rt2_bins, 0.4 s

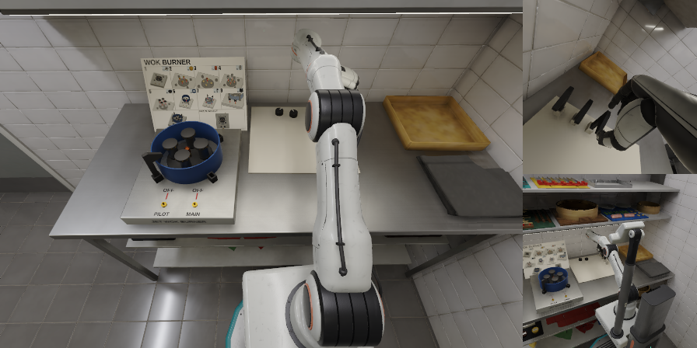R 778 -244 145, -2 -17 -98, -10 -98 17, 40, tips 22 24 177, 21 109 178, 9 62 105, -14 57 93, -31 56 85. Base. Camera 17 149 711, 60 -6 -80, -10 -100 0

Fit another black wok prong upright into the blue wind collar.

0 128 128 109 128 128 128 197 128 132 128 128 122 128 128 128 128 128 128 128 128 128 128 128 128 128
